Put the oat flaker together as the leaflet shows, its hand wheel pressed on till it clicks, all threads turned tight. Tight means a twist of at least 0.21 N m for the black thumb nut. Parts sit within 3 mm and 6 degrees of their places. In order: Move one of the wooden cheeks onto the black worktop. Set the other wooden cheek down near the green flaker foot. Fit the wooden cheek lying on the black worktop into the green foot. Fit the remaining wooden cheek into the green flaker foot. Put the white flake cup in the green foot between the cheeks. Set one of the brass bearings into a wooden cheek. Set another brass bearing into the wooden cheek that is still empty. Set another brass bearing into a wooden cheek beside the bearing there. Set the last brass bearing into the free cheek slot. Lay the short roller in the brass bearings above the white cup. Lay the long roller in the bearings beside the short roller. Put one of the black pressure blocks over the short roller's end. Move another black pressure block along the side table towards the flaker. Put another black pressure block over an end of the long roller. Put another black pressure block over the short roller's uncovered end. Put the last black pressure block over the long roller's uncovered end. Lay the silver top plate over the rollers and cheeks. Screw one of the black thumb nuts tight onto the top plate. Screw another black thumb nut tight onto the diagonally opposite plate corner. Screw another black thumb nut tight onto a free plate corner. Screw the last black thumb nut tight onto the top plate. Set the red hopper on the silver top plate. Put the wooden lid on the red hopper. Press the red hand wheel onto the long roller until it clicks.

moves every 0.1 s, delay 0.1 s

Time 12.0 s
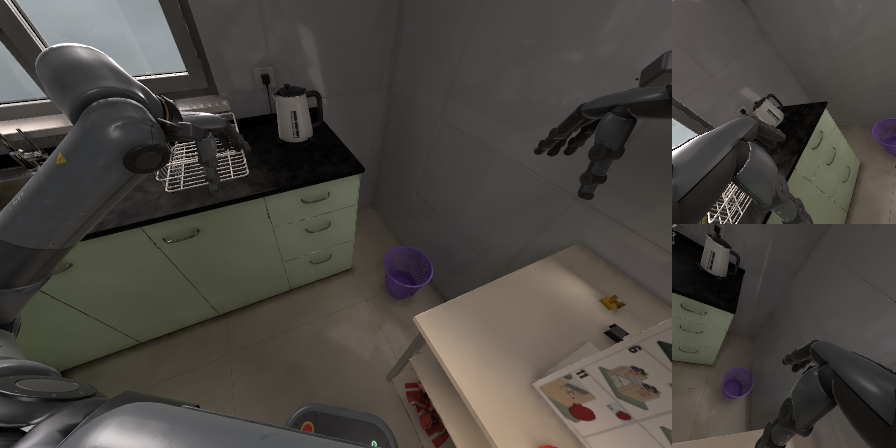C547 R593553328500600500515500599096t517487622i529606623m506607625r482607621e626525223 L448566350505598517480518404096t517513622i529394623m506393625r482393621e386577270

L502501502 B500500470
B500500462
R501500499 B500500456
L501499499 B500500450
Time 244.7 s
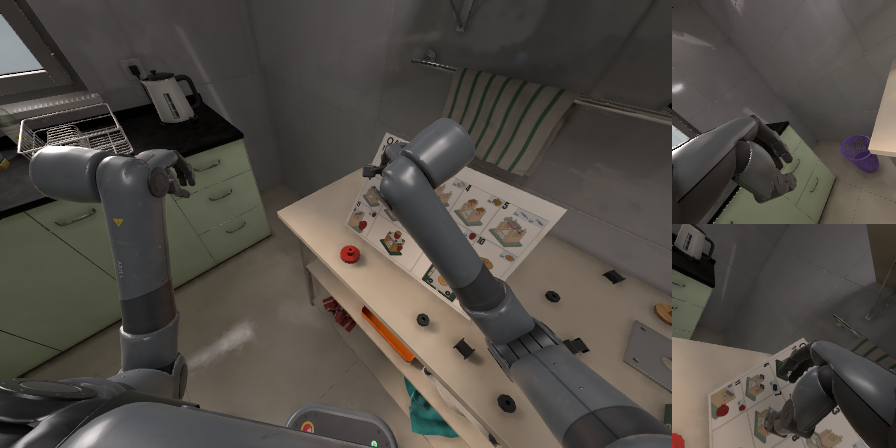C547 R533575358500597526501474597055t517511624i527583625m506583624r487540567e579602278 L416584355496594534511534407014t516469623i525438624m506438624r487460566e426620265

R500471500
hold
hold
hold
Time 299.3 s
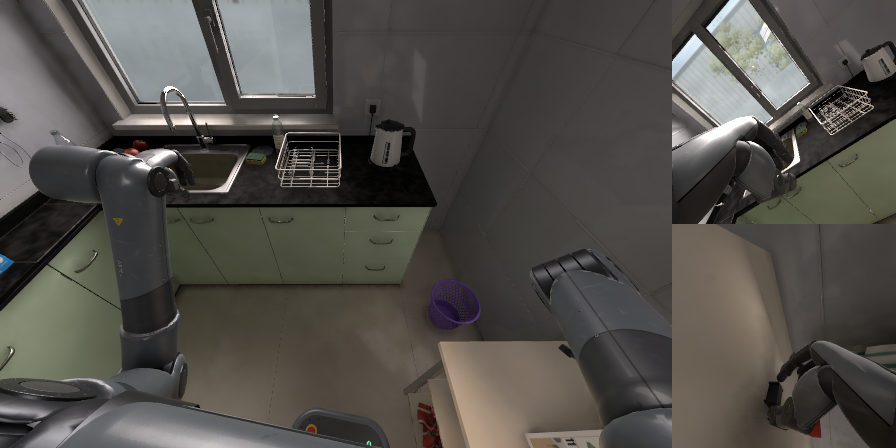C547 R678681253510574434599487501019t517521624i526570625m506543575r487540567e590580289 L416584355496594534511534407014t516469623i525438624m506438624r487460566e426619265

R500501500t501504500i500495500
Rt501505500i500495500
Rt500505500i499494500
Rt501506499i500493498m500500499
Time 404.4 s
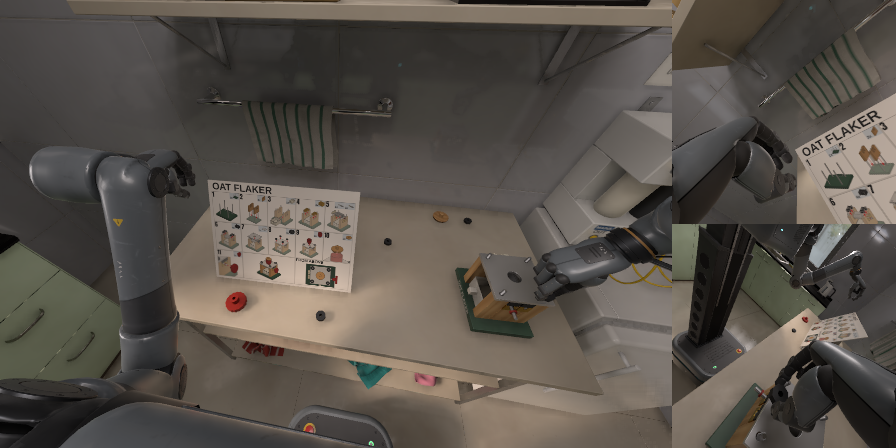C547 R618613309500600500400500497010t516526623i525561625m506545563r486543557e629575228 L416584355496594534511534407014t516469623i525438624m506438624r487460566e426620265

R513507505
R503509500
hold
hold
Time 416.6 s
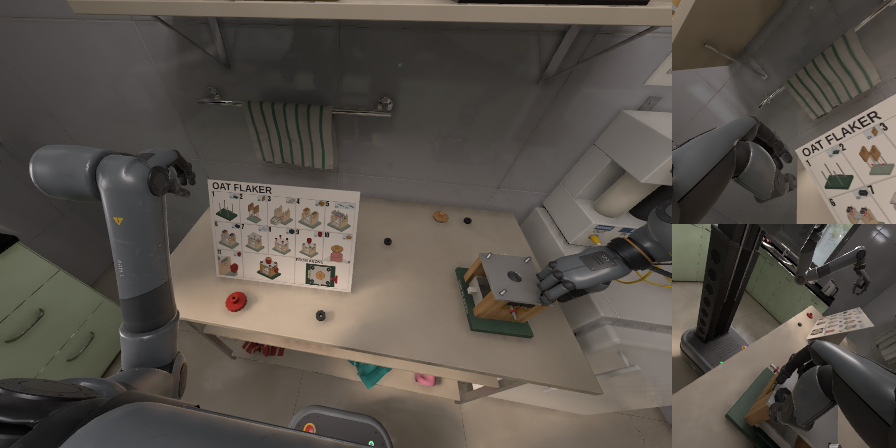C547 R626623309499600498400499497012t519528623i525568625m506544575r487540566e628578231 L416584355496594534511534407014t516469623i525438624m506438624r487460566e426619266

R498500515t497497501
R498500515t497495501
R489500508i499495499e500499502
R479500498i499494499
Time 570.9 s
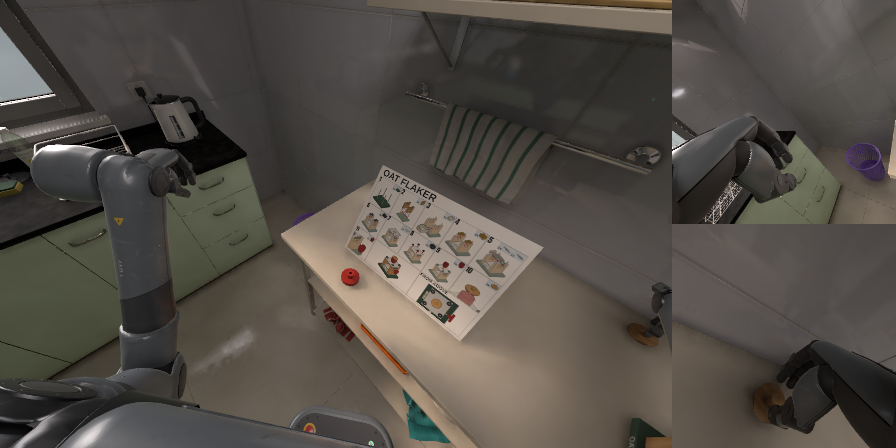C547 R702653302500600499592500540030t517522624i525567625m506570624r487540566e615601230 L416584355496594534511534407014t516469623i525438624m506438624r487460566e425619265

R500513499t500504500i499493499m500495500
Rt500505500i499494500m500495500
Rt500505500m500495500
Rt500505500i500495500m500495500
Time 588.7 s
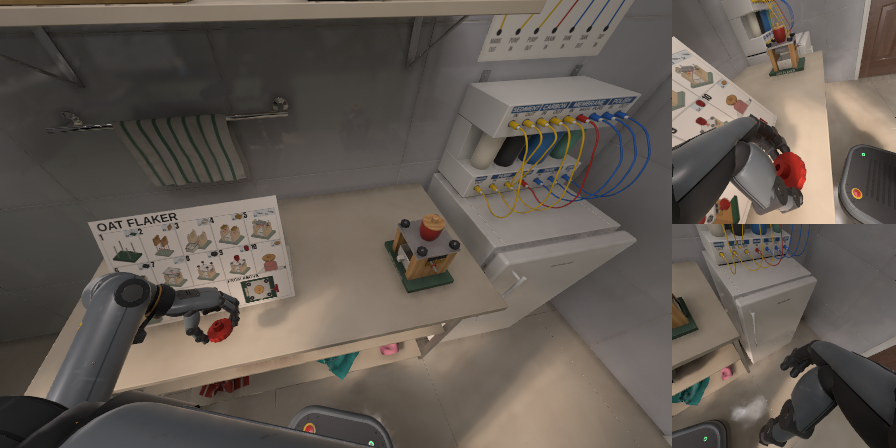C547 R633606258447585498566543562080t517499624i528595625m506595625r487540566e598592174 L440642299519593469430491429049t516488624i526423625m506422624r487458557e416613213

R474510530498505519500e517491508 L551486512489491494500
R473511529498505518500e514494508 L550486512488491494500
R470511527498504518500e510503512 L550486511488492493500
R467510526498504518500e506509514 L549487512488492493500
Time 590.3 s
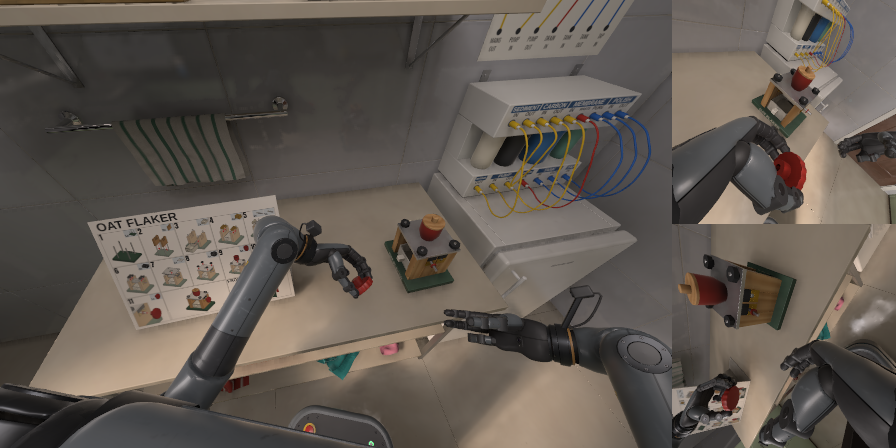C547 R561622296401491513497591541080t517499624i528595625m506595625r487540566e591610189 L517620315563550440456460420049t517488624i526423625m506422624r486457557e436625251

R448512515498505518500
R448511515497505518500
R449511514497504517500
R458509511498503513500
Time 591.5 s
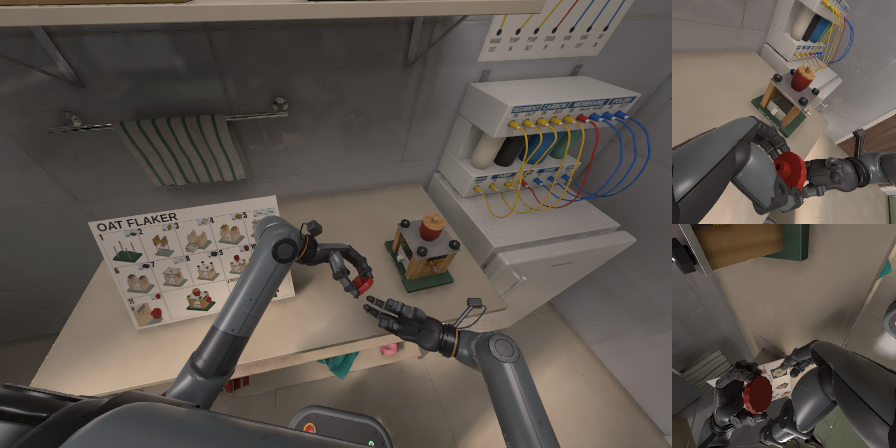C547 R529628306414455524465586538080t517499624i528595625m506595625r487540566e574619193 L517620315563550441456460420049t517488624i526423625m506422624r486457557e436625251

Re524493501
Re539488503
Re543485505
Re542484508
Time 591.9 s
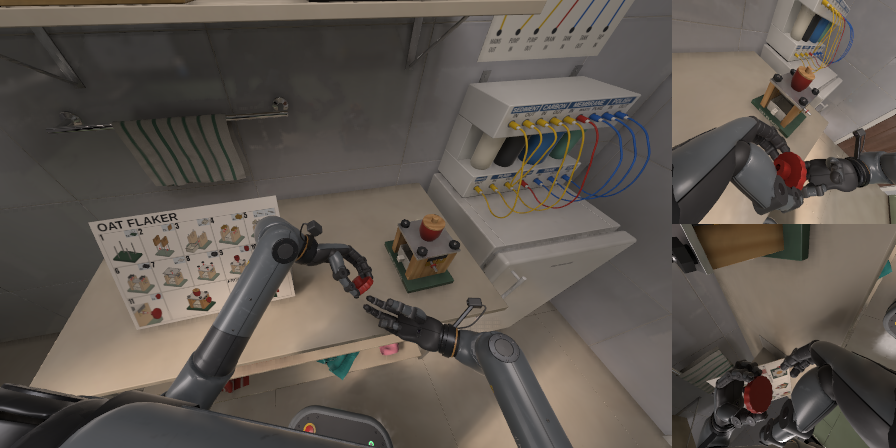C547 R528628306414455523465586538080t517499624i528595625m506595625r487540566e588614194 L517620315563550441456460420049t517488624i526423625m506422624r486457557e436625251

Re540482510
Re537481513
Re535480515
Re532480516
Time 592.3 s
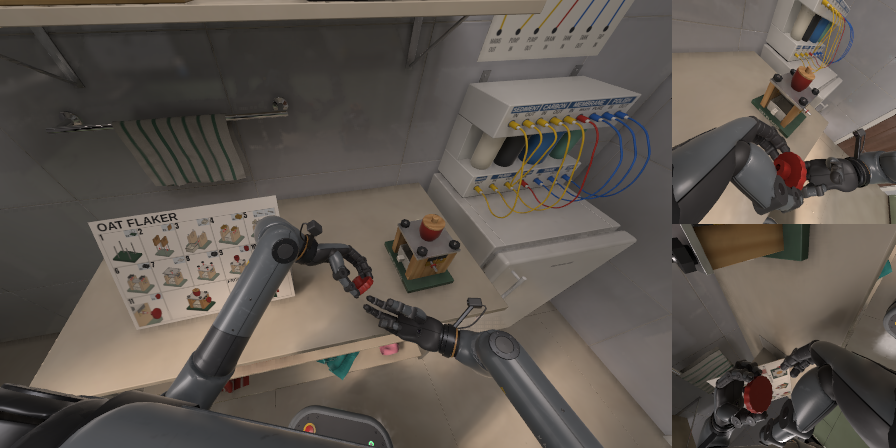C547 R528628306414454524465586538080t517499624i528595625m506595625r487540566e604606199 L517620315563550441456460420049t517488624i526423625m506422624r486457557e436625251

Re526482515
R501501500
hold
hold
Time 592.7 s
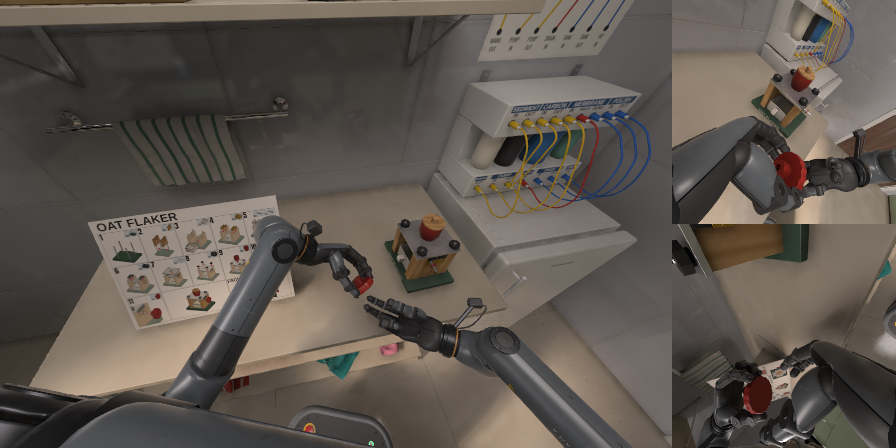C547 R529628306414454524465586538080t517499624i528595625m506595625r487540566e610602203 L517620315563550441456460420049t517488624i526423625m506422624r486457557e436625251

R492495512502499500500i500499500m500498500
R485490523503498500500t500503500i500497500m500495500
R480487522502498500500
R479488514501499500500i500497500m500495500
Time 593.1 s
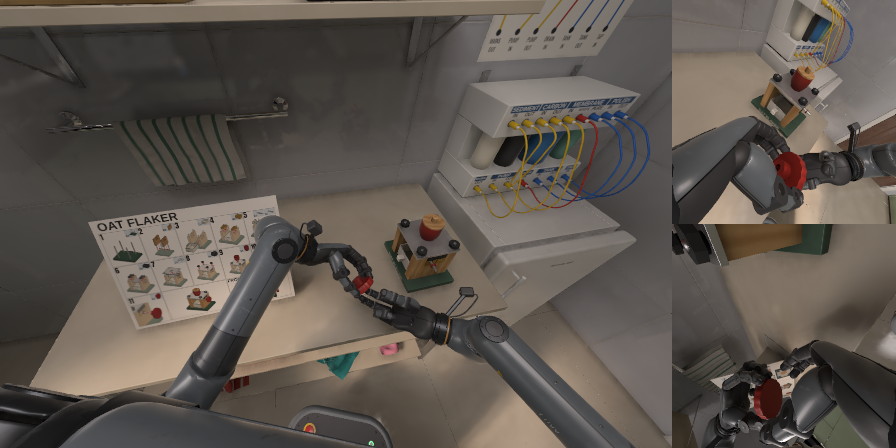C547 R523625312414454520464584540074t517501624i528592625m506591625r487540566e610605211 L517620315563550441456460420049t517488624i526423625m506422624r486457557e436625251

R486492505t500503500i500497500m500495500
Ri500497500m500495500
Rt500503500i500497500m500495500
Ri500497500m500495500
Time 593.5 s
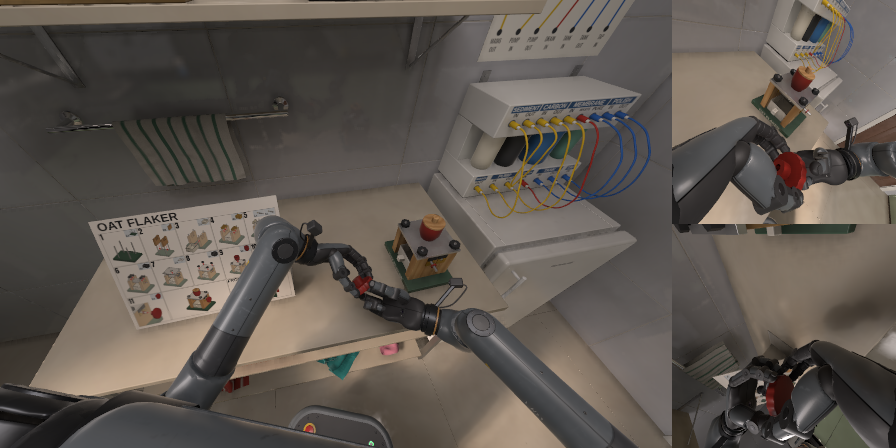C547 R520623314414453520464584540067t517504624i527589625m506585625r487540566e610605214 L517620315563550441456460420049t517488624i526423625m506422624r486457557e436626251

R500500501t500502500i500497500m500495500
Rt500502500i500497500m500495500
Rt500502500i500496500m500495500
Rt500503500m500500499
Ri500496500
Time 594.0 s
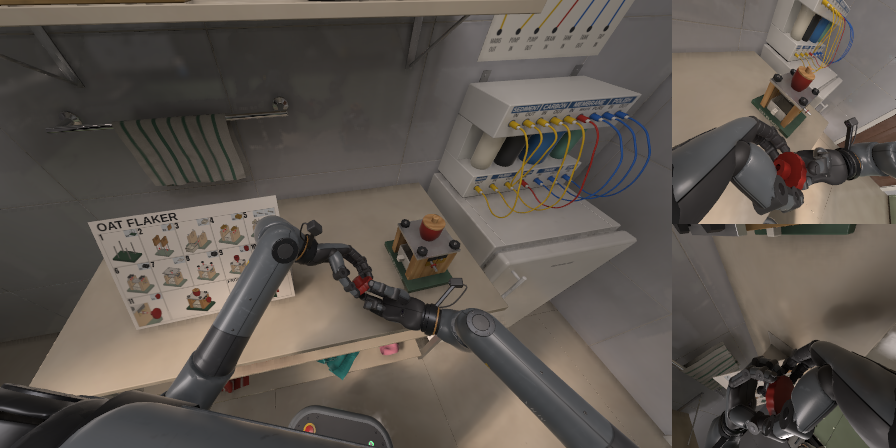C547 R520623314414454520464584540059t517507624i527584625m506580625r487540566e610605214 L517620315563550441456460420049t517488624i526423625m506422624r486457557e436625251

Rt500503500i500496500m500501500
Rt500503499i500496499
Ri500495499
Rt499504500i500495500
Rt499505500i500500501
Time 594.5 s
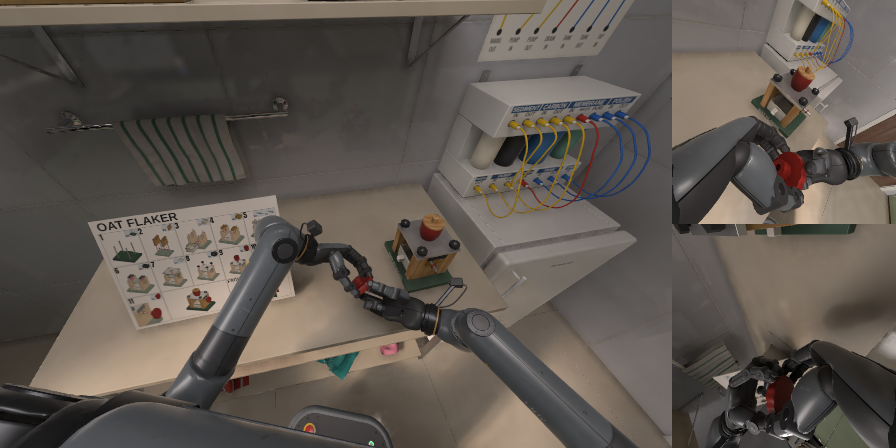C547 R520623314414453520464584540053t517511624i527580625m506581625r487540566e610605214 L517620315563550441456460420049t517488624i526423625m506422624r486457557e436625251

Rt500503500i500499500m500498499
Rt501507499i500496499m500496499r500500499
Rt501513499i499492499m500493499r500500497 Lt502474496i499513498m500513497
Rt502526496i499486498m500487497 Lt501489499i500506499m500506499
Rt503541489i498479496m500480495r500500497 Lt500501500i500499500m500499500
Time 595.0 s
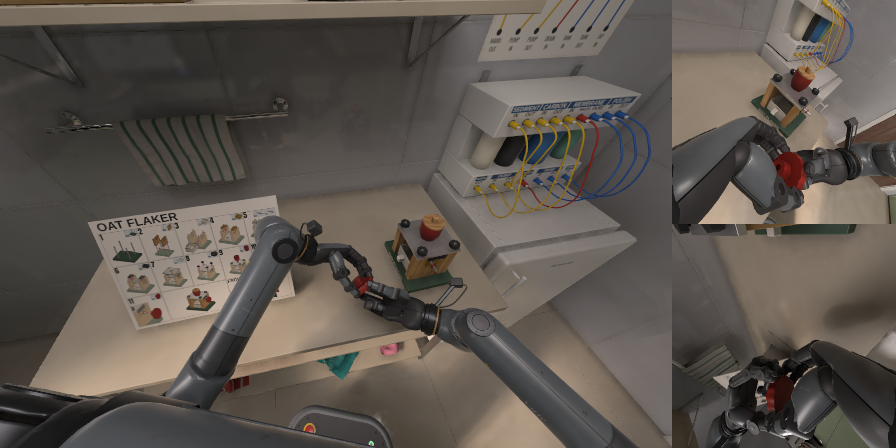C547 R520623314414453520464584540050t517513623i526579625m506580624r487540564e610605214 L517620315563550441456460420050t517489624i526423625m506422625r486457557e436625251

Rt504544486i498477495m500479493r500500497 Lt500501500
Rt505546485i498475494m500477493r500500497 Lt500501500i500498500m500498500
Rr500500497 Lt501501500i500498500m500498500
Rr500500497 Lt501504500i500495500m500496500
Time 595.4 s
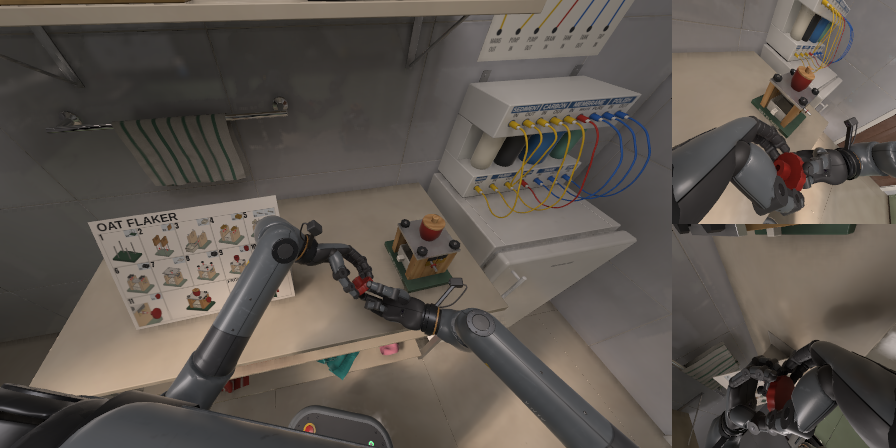C547 R520623314414453520464584540048t516514624i526578625m506579624r487540560e610605214 L517620315563550440455460420055t517491624i527420625m506419625r486457557e436625251

Lt500508500i501490500m500489500r500501504
Li501490500m500487499r500503506
Rr500501499 Lt499504500m500492500r500502507
L499499500m500499500r500501505
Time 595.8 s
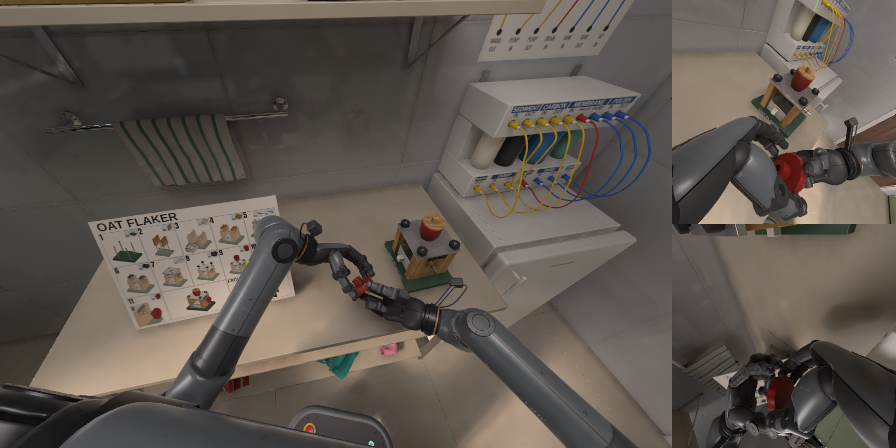C547 R520623314414453520464584540048t516514624i526577625m506579624r487540558e610605214 L517620315563550441456460420073t517498624i528410625m506407624r487460562e436625251

L493494507t500499500r500500504
Rr500501499 L484487516
L479484521
L478483521r500500501
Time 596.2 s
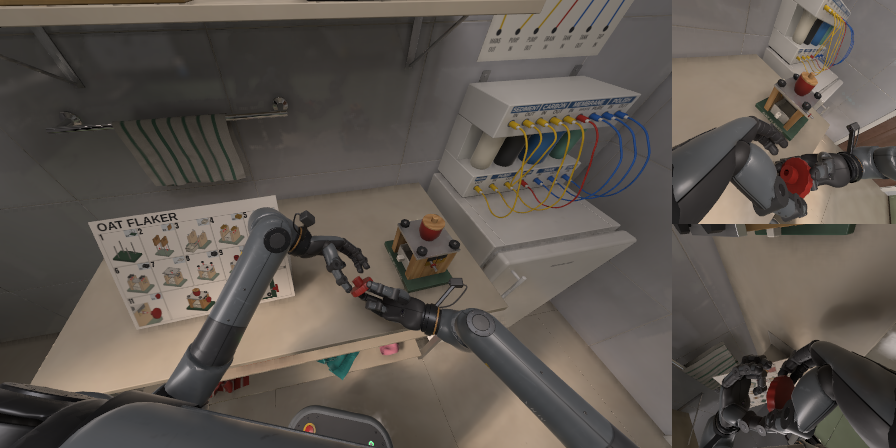C547 R520623314414453520464584540048t516514624i526577625m506579624r487542557e610605214 L511616321563550441456460420072t517498624i528409625m506409625r487460566e435624256

L485488514
hold
hold
hold
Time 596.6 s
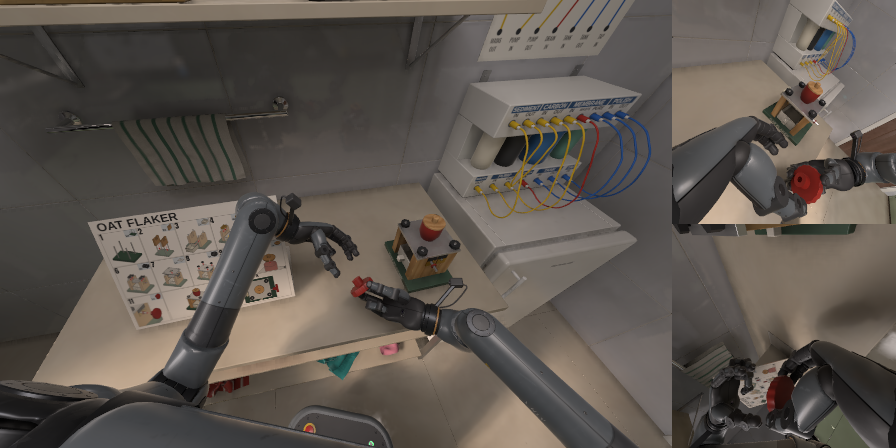C547 R520623314414454520464584540048t516514624i526577625m506579624r487542557e610605214 L507613324563550440455460420072t517498624i528409625m506409625r487460567e434623260

hold
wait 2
R510500501497502501500 L505502509500499501500i500502500m500502500
R521501502494504501500 L511504519500498501500t500496500i499505500m500505500
R534503503490507502500t507546484r500501499e512483488 L518506530501497501500i499506500m500505500
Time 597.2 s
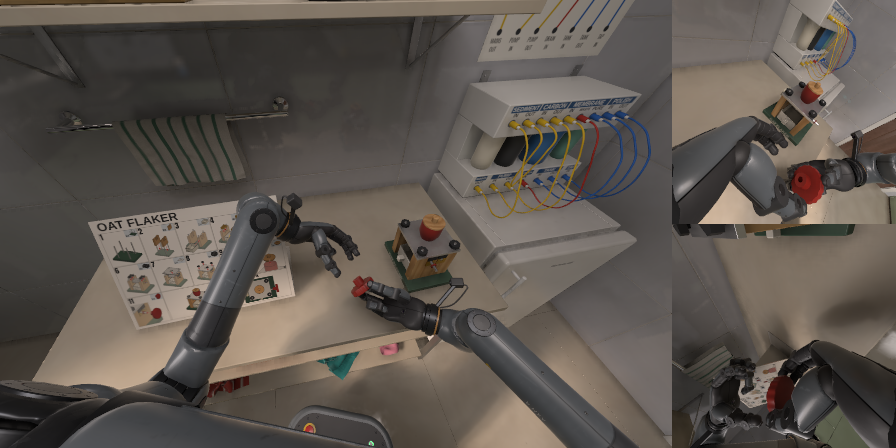C547 R523623314415454523464585538048t516514624i526577625m506579624r487542557e612604213 L509613327563551441456460419071t517497624i527410625m506410625r487460567e436623263

R542504504487509503500e514479486 L522508538501497502500t500496500i499505500m500505500
R547503504485510503500e513478484 L525509541501496503500t500496500i499505500m500505500
R546503504486510503500 L525509541501496502500t500496500i500505500m500505500
R545502504486510503500 L524509541502496502500t500496500i500505500m500505500e512485532
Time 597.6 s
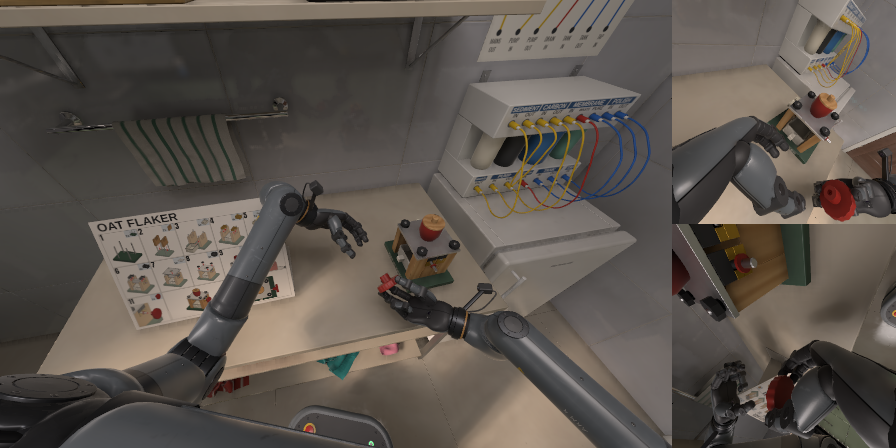C547 R541624317420457543465590526048t518514624i526578625m506579624r486543556e617595206 L518617343564553444461459417059t517492624i527417625m506416625r487460567e442619276

R546502504486510503500 L524509542502496502500t500496500i500505500m500505500e507481534
R547502505486511502500 L524509543502496503500t500496500i500505500m500505500
R545504505486510502500 L524509543501495503500t500496500i500505500m500505500
R540511504486510503500 L526510541501495502500t500496500i500505500m500505500e515475531
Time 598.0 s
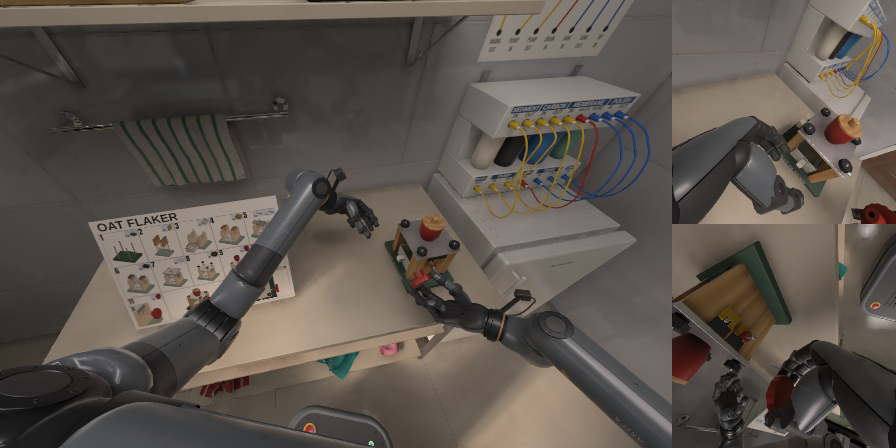C547 R561626319430466563465593511048t518514624i526578625m506579624r486543556e622585203 L529621361565556448466459415048t517488624i526423625m506423625r487460567e448610290

R532518503487510503500 L527512539502495503500t500496500i500505500m500505500e514473530
R518522501490507502500 L529514535503494504500t500496500i500505500m500505500e517473526
R505522500494504501500 L535517527503493504500t500495500i500505500m500505500e521474521
R500515500 L539520520503491505500t500495500i500505500m500505500e522474517
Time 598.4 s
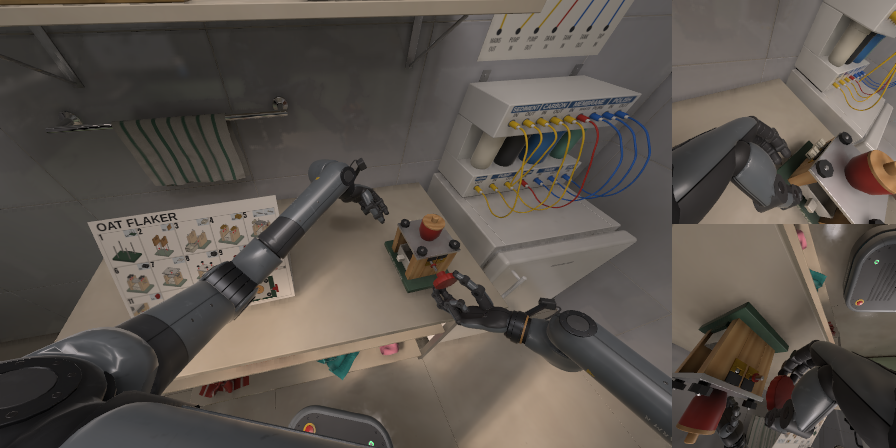C547 R573634321439476576463593500048t518514624i526578625m506579624r486543556e623582204 L541626377565559453474459412037t517483624i526430625m506429625r487460567e456597302

R499505500499501500500 L539521514503490505500t500495500i500505500m500505500e527478512
L532518509503492504500t500495500i500505500m500505500e528485505
L524513506503494503500t500495500i500505500m500505500
L513507503502496502500t500494500i500505500m500505500
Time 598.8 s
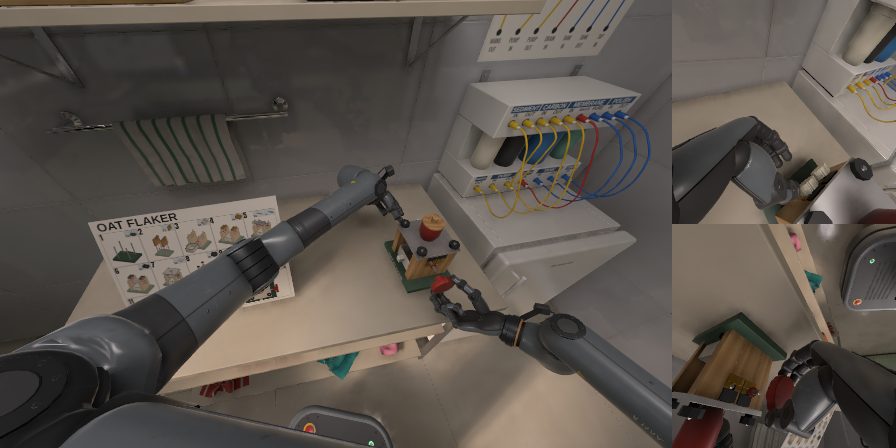C547 R572637321440477577462593499048t518514624i526578625m506579624r486543556e623583204 L556634383566565463487461409028t516480624i525436625m506435625r487460567e466590306

R500500500 Lt502495499i500505500m500505500
R503501500 L508506498i500505500m500505500
L509506498i500505500m500505500
L508506497500500501500t503494500i499505500m500506500
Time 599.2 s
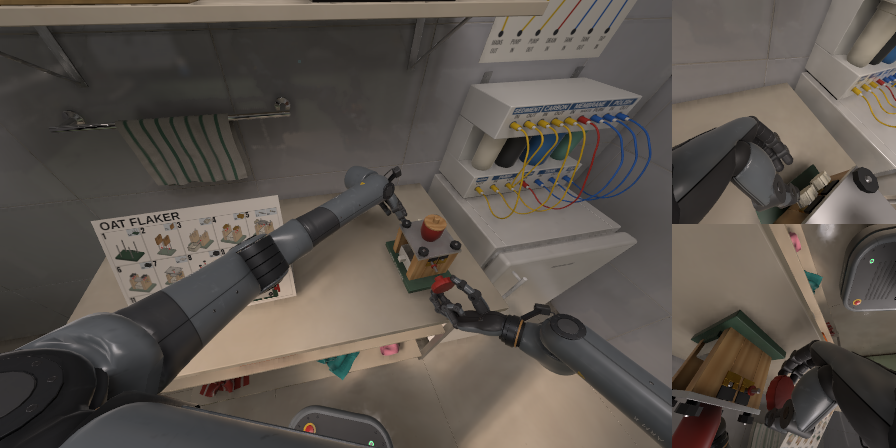C547 R573636321440477577463593499048t518514624i526578625m506579624r486543556e624583204 L558634384566566464489462408026t514484624i525442625m506441625r487460567e469589306

Rt504545484m500478494 Lt503494500i499506500m500506500
Lt504493500i500502500m500501500
Lt504480497i500506497m500505497r500500499
R502501501 L507505498t506464491i499512494m500511493r500500497
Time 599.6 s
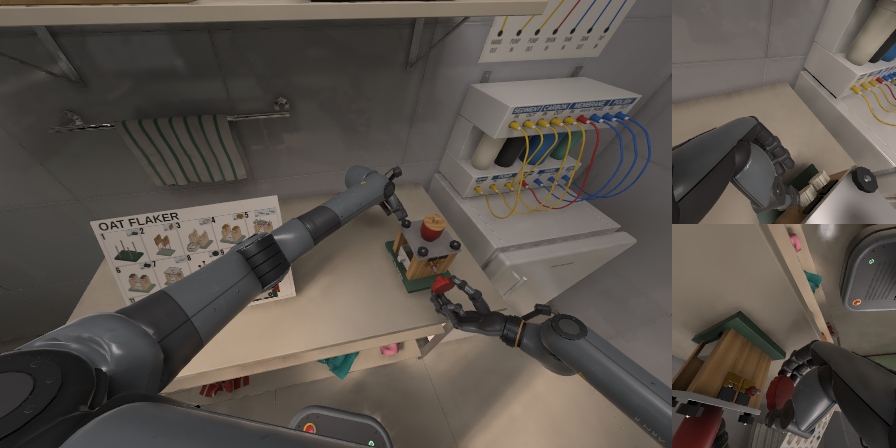C547 R573636321440477577463593499048t517514624i526578625m506579625r486543556e624583204 L558634384565566463488461409022t513485624i524447625m506446625r487460567e469589306

R503501502 Lt509451482i499518490m500518489
R503502503 L506507500t510449480i499516492m500515491r500500497
R503503504 Lt511453480m500509495r500500497
R503503505 L505507503t508469486i500505498m500508496r500500497
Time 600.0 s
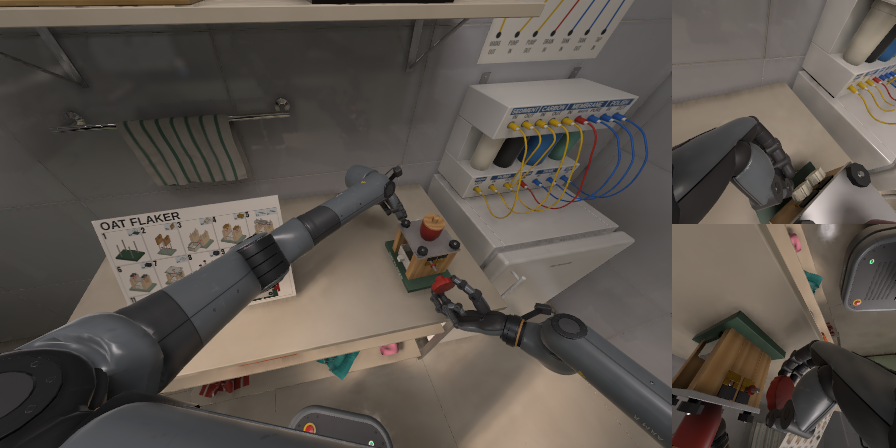C547 R573636322440477577463593499048t517514624i526578625m506579625r486543556e624583205 L559635384565566463488461409000t513465621i523461618m506457619r487460563e470589307

Lt503506503i501486507m500491506r500500499
R497498498 L495497499t503499502i501487506r500500505
L496498499500499499500t502497502i501488505
R499500501 L499500499t501495501
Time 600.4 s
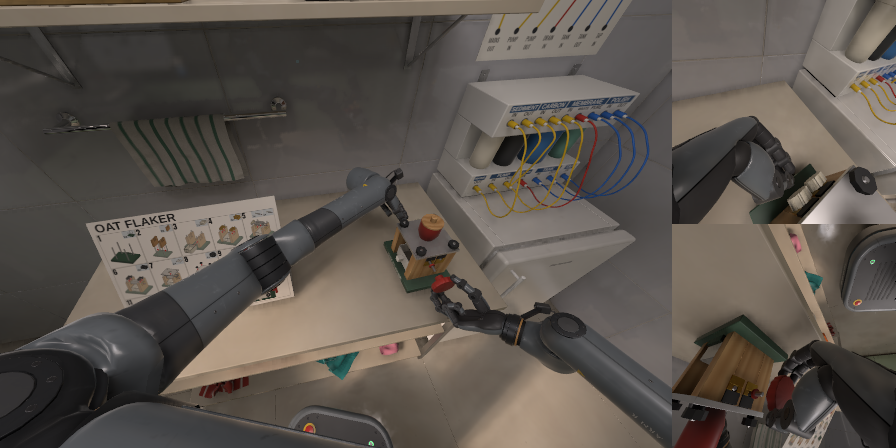C547 R573637322440477577463593499048t517514624i526578625m506579625r486543556e623583205 L558635384566566464489462408000t515465623i524450624m506449624r487460564e469590306

L502501498t501496500i500499500
R501500500 L502500496t501495500
R501499498 L501499494t502489496i500505498m500505497r500500499
L500499493t504475488i499514494m500513492r500500497
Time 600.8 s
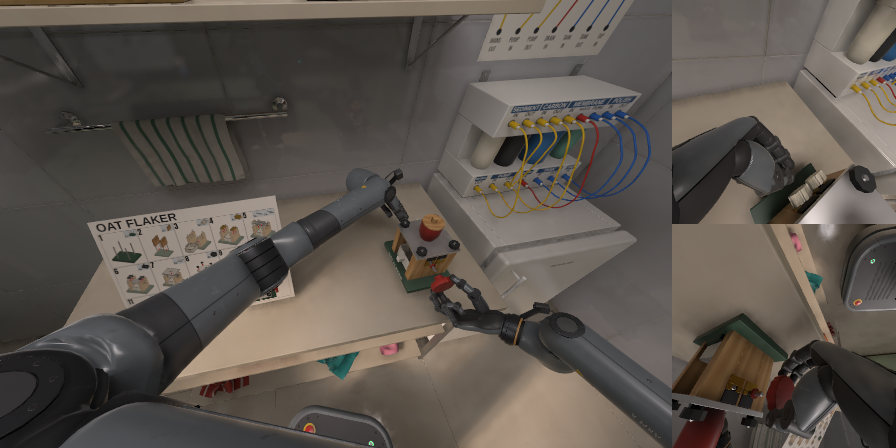C547 R573637321440477577462593499048t517514624i526578625m506579625r486543556e623583204 L558636382566566464489461408000t516460623i524447624m506448625r487460567e467591304

L500500494t506464479i498521490m500519488
L500500495501500500500t504474486i499516493m500513493r500500497
L500500495t503482491i499511495m500508496r500500497
L501499494t502490495i499507497m500503498r500500497
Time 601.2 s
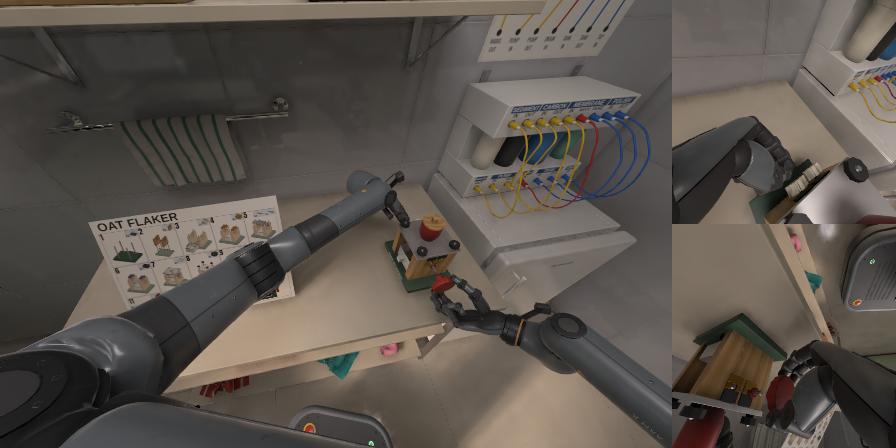C547 R573637321440477577462593499048t517514624i526578625m506579625r486543556e623583204 L558636380566566465490462408000t516456621i524449624m506452623r487459563e465594303

L501499494t501498498i500503499m500500501r500500497
L500500494t500503500i500499500m500497501r500500497
Rt507545484 L500500494t499503500
L501500500t500495497i500504498m500502498r500499499
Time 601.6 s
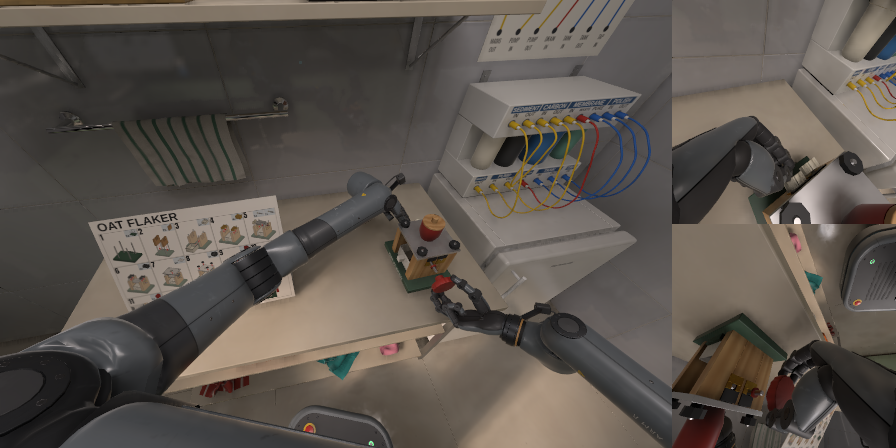C547 R573637321440477577463593499048t517514624i526578625m506579625r486543556e623583204 L558635378566566465490462408000t517457621i524447625m506450624r487459559e463595302

Lt502481490i499513494m500511494r500499501
Lt505467479i498520489m500517489r500499500
Lr500499499
Lt505470480i499518491m500514491r500499498
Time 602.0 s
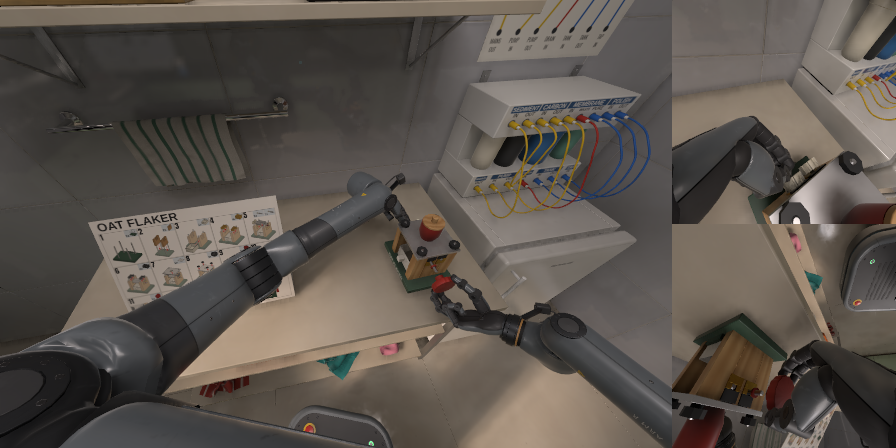C547 R573637322440477577462593499048t518514624i526578625m506579625r486543556e623583205 L559635378566566465489462408000t516454619i524449623m506452622r487458559e464595303

Lt505472481i499517491r500499498
R500500501 L500500500t504476484i499515493m500511493r500499498
R501500507499499500500 Lt502483488i499511495m500508495r500499498
R501500511499498500500 Lt501490493i499507497m500504498r500499498
